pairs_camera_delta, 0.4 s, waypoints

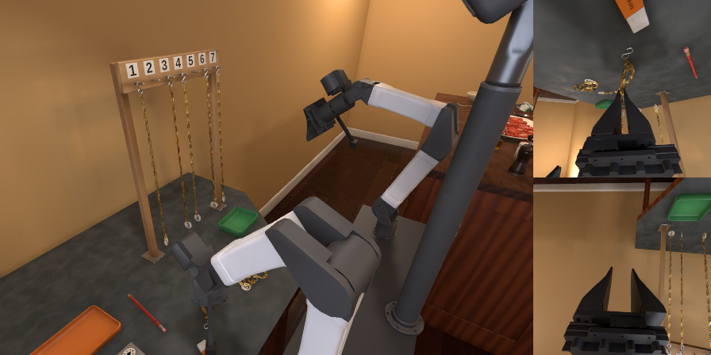R 159 -141 1045, -57 30 77, -64 41 -64, 32. L -134 303 733, -16 35 92, -98 8 -20, 6. Camera 1497, 4 -87 -50

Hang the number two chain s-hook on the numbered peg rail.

R: position x=+0 y=+0 z=+0 rotation rx=+0.1 ry=+0.0 rz=-0.1 | L: position x=+42 y=+33 z=+23 rotation rx=-4.7 ry=+3.2 rz=+1.3 grip=-6
